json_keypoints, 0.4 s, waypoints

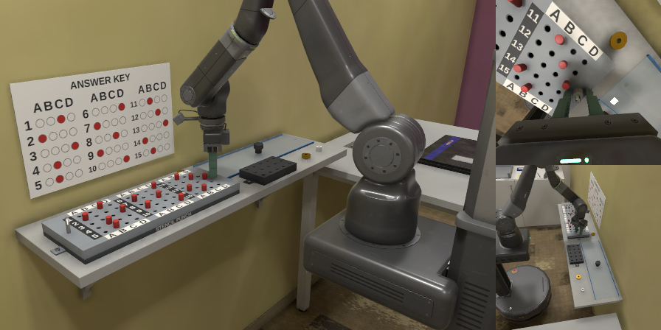R 534 20 48, 0 0 -100, 71 -70 0, 30. Base. Camera -270 814 498, 61 -71 -36, -76 -65 1
{"arm": {"points": [534.1, 20.0, 168.0, 516.4, 37.5, 48.0, 551.8, 2.8, 48.0]}, "base": [0.0, 0.0, 0.000]}

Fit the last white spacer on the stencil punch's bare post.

{"arm": {"points": [534.1, 13.8, 205.8, 516.5, 31.3, 85.9, 551.6, -3.7, 85.8]}, "base": [0.1, 0.0, 0.000]}
